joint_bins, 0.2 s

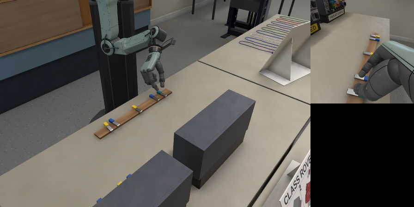R joints -52 -8 127 -43 -97 99, 442 220 68, 39 31 -87, 63 -78 1, 8, tips 19 37 149, 21 75 150, 8 52 89, -14 48 80. Torso joints 617. Base. Camera 1484 90 754, -79 9 -60, 11 99 0

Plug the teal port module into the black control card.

118 112 137 126 130 140 17 128 128 128 128 128 128 128 128 128 128 128 128 128 128 128 128
